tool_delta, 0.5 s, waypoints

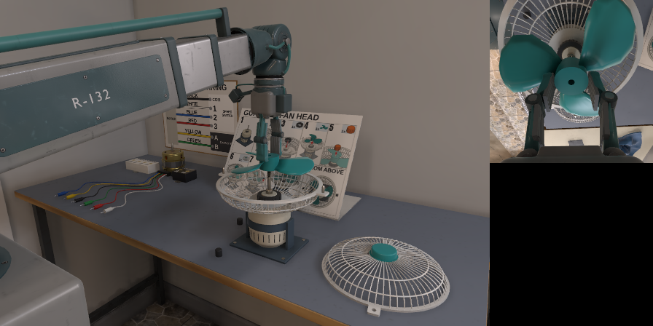R 49 187 747, 0 100 0, 60 0 80, 43. Base. Camera 412, -1 27 96, 100 2 0

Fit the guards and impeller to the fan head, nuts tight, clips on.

R500499514497500500490 B500500500
